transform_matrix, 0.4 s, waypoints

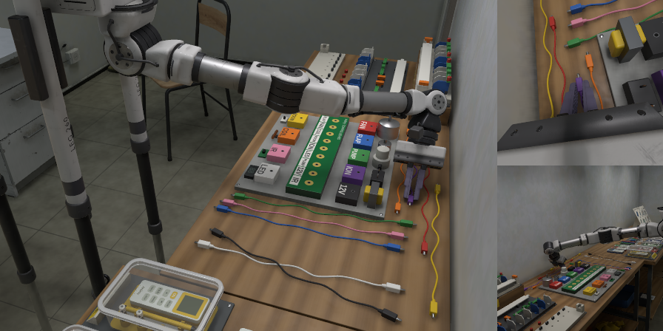R 904 45 13, -3 -64 -77, -100 4 0, 11. Base. Camera 799 -908 677, -25 80 -55, 95 30 0
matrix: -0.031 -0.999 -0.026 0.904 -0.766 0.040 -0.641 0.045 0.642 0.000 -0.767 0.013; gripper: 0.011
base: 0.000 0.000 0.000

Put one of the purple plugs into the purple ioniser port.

matrix: 0.011 -1.000 0.001 0.905 -0.817 -0.010 -0.576 0.030 0.576 0.005 -0.817 0.084; gripper: 0.000
